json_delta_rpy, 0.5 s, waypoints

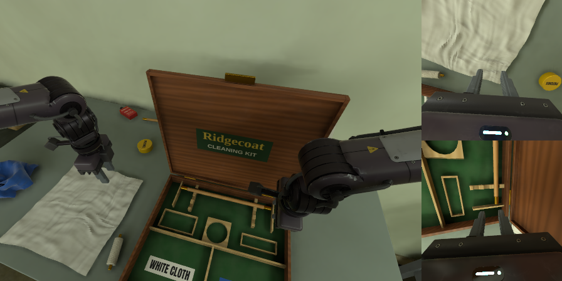R 381 -181 97, 30 -2 -95, 94 -19 29, 26. L 494 324 102, 0 0 -100, 100 0 0, 36. Base. Head 0 46. Camera 137 1 621, 69 0 -72, 0 -100 0

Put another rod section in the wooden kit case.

{"right": {"position": {"x": -3.1, "y": -137.1, "z": 23.7}, "rotation": {"roll": 9.1, "pitch": 9.2, "yaw": 5.0}}, "left": {"position": {"x": -0.5, "y": -0.9, "z": 0.4}}, "base": {"forward": 0.1, "left": -0.1, "turn_left": 0.0}, "head": {"pan": -0.1, "tilt": 0.0}}
